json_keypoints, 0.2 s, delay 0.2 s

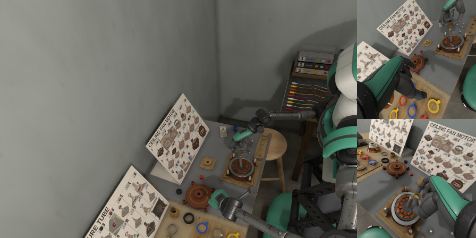R 417 5 136, -11 39 -91, 97 25 0, 8, tips 18 30 106, 18 62 108, 6 44 66, -10 42 59, -22 40 54. L 399 321 187, -11 -14 -98, -82 58 1, 55, tips 15 1 124, 15 -94 125, 6 -43 74, -10 -40 66, -22 -39 59. Base. Camera 238 836 1235, 37 -62 -70, -91 -39 -13
{"right": {"points": [429.4, -42.0, 245.1, 403.0, 1.6, 135.5, 430.4, 8.8, 135.5], "thumb": [18.0, 29.9, 106.5], "index": [18.1, 62.5, 107.9], "middle": [6.4, 43.9, 66.1], "ring": [-9.7, 42.1, 58.8], "little": [-21.9, 40.4, 53.8]}, "left": {"points": [411.9, 338.8, 305.3, 368.2, 343.0, 187.6, 429.2, 299.8, 187.1], "thumb": [15.0, 1.1, 124.5], "index": [14.8, -94.1, 125.5], "middle": [6.0, -43.1, 73.8], "ring": [-10.0, -40.1, 65.8], "little": [-21.6, -38.8, 59.5]}, "base": [0.0, 0.0, 0.000]}

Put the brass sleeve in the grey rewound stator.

{"right": {"points": [426.5, -33.6, 242.3, 400.6, 10.6, 133.1, 425.2, 17.1, 132.9], "thumb": [17.5, 31.0, 105.6], "index": [18.8, 58.5, 105.9], "middle": [6.4, 43.9, 66.2], "little": [-21.6, 40.4, 54.0]}, "left": {"points": [411.6, 338.8, 305.5, 367.9, 343.0, 187.8, 428.9, 299.8, 187.3], "thumb": [15.1, 1.5, 124.8], "index": [14.7, -94.2, 125.5], "middle": [6.1, -43.8, 73.2], "ring": [-10.1, -40.7, 65.0], "little": [-21.3, -38.8, 59.4]}}
